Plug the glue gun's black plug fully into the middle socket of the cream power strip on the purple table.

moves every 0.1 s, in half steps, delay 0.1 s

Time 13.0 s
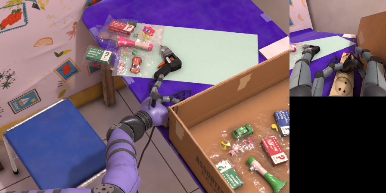C554 R529777447568518571573495432115t518423646i518554648m482544647r482507632e482721333

R498512501
R499516498501498502500
R499516498
hold
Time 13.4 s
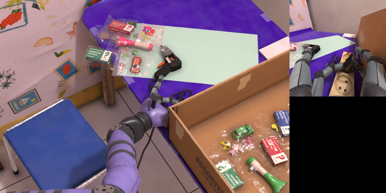C554 R529779447568517571573495432115t518423646i518554648m482545647r482507632e482722333

hold
R499504498
R499500498
R499500498
R499500498
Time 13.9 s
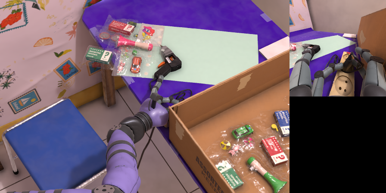C554 R529779447568518571573495432115t518423646i518554648m482545647r482507632e482722333

hold
hold
Ri500496499m500513500r500494506
Rm500518498r500493507
Rm500518498r500491507
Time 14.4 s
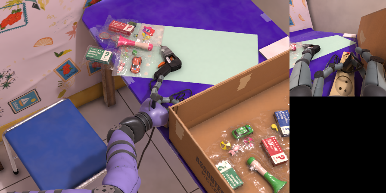C554 R528779447568518571573495432114t518423646i518553648m482546647r482507632e482722333

Rm500513498r500493505
Rm500502500r500500501
Rm500498502r500504499
Rm500493502r500505497
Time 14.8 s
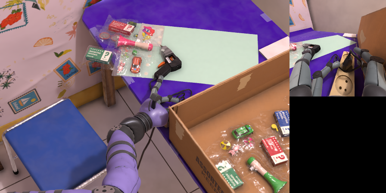C554 R528779447568518572573495432111t518423646i518550647m482563646r482498640e482722332

hold
Rm500498500r500502499
Rm500501499
hold
hold
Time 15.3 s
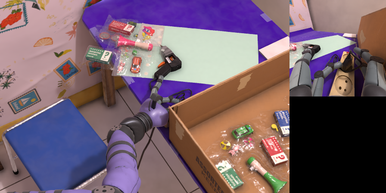C554 R528779447568518572573495432111t518423646i518550647m482558647r482504637e482722332

R506496504504516514500
R513494509509534529500m500501500
R513496509511542534500
R510500507513542534500
